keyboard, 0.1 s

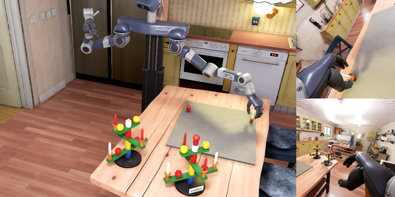R -329 590 2031, 45 74 -49, -25 -42 -87, 46, tips 15 16 125, 23 77 126, 6 78 126, -10 40 66, -21 39 59. L 721 984 1713, 6 100 3, -57 1 82, 45, tips 15 -17 125, 24 -77 126, 6 -77 126, -10 -40 66, -21 -39 59. Base. Camera 1063, 2 46 89, 100 -4 0

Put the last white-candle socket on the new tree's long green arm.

L> d1 f11 w3
